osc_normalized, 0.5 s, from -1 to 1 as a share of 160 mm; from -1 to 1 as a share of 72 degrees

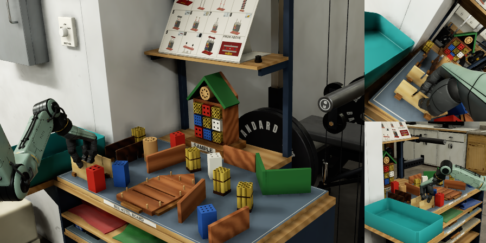R 509 403 784, 0 -1 -100, 98 19 0, 1, tips 20 45 148, 31 66 150, 8 66 150, -14 49 74. Base. Camera -96 -1188 1473, 52 79 -32, 82 -56 -6

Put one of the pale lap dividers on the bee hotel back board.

[0.042, -0.017, 0.412, 0.000, 0.000, 0.000, 1.00, 0.000, 0.000, 0.000, 0.000, 0.000, 0.000, 0.000, 0.000, 0.000, 0.000, 0.012, -0.033, 0.000, 0.000, 0.000]
